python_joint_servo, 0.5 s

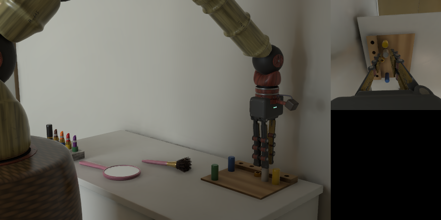R joints 13 45 26 61 0 48 -103, 744 -162 72, 1 -1 -100, -100 0 -1, 28. Torso joints 248. Base. Camera -308 -874 477, 67 71 -21, 73 -69 -1
arm.servo_j([0.223, 0.782, 0.446, 1.057, -0.006, 0.836, -1.794])
arm.gripper.move(0.028)
torso.move(0.248)
base.move(0.000, 0.000, 0.000)

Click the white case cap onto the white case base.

arm.servo_j([0.223, 0.817, 0.453, 1.041, -0.006, 0.812, -1.794])
